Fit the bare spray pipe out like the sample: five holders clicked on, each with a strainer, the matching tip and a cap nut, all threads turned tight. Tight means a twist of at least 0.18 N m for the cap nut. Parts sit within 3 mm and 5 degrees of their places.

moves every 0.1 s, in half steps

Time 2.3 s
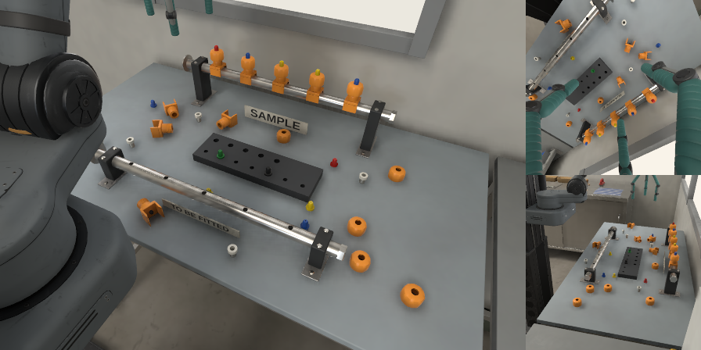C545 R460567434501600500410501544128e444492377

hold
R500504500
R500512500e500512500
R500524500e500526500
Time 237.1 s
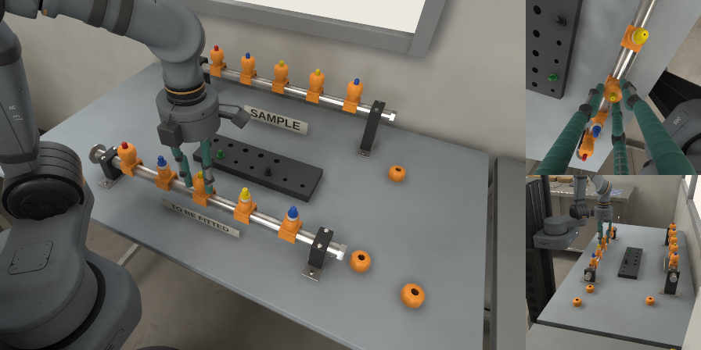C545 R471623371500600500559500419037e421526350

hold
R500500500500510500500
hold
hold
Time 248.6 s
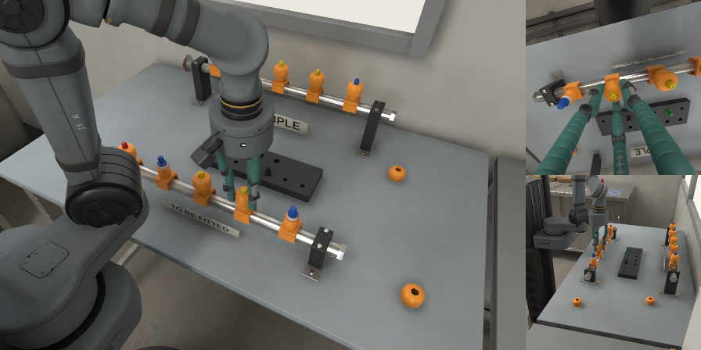C545 R493621360499600500400499505036e441526344

R502502500500604500500
R502502500500604500500
R502502500500604498500
R502502500500602498500
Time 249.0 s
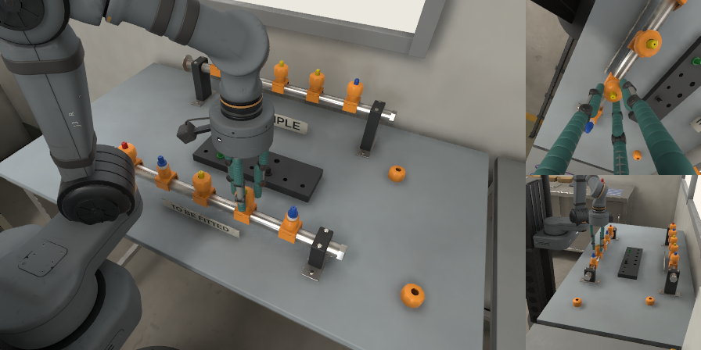C545 R493621360499600500432500574036e441526346

R502502500500604500500
R502502500500604500500
R502502500500604498500
R502502500500602498500
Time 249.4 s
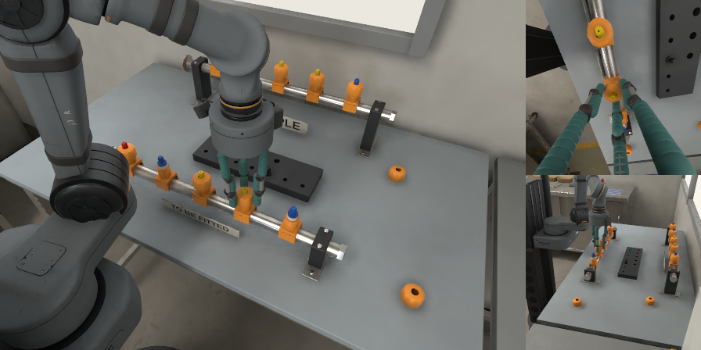C545 R493622360499600500503500600036e440526348

R502502500500604500500
R502502500500604500500
R502502500500604498500
R502502500500604498500
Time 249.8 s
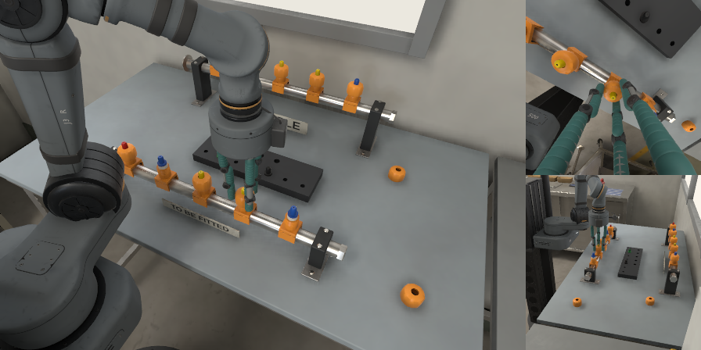C545 R493622360500600500573500568036e440526349

R502502500500602500500
R502500500500604500500
R502500500500604500500
R502500500500604500500
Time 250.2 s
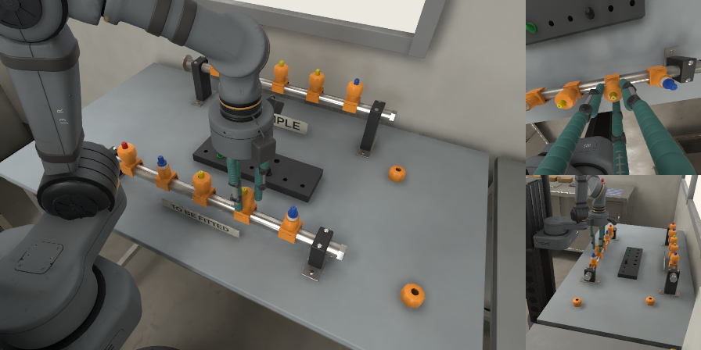C545 R493622360500600500600500497036e439527349

R502500500500602500500
R502500500500602500500
R502500500500602500500
R502500500500600500500
